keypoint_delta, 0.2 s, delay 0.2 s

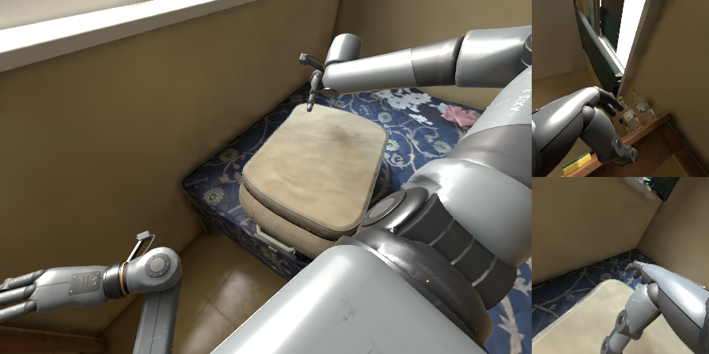R 158 371 671, -21 97 11, 26 -5 97, 96, tips 17 -37 106, 32 130 106, 6 131 108, -20 131 104. L -423 428 70, -85 45 -26, 41 89 20, 73, tips 17 -2 123, 28 -91 125, 6 -91 125, -17 -91 121. Base. Head -38 50. Camera 723, 0 77 64, 100 0 0

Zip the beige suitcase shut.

done
